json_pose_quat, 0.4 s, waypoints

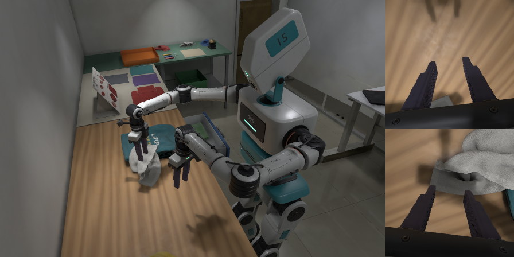R 594 -274 970, 0 0 -100, -57 -82 0, 50. L 477 11 1003, 12 -6 -99, 83 55 7, 46. Base. Camera 664 809 1822, -25 -79 -56, -94 33 -4
{"right": {"position": [0.594, -0.274, 0.970], "rotation": [0.002, 0.954, -0.300, -0.002], "gripper": 0.050}, "left": {"position": [0.477, 0.011, 1.003], "rotation": [0.067, 0.474, 0.878, 0.003], "gripper": 0.046}, "base": [0.000, 0.000, 0.000]}

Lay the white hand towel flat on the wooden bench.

{"right": {"position": [0.590, -0.244, 0.912], "rotation": [0.000, 0.998, -0.070, 0.002], "gripper": 0.047}}
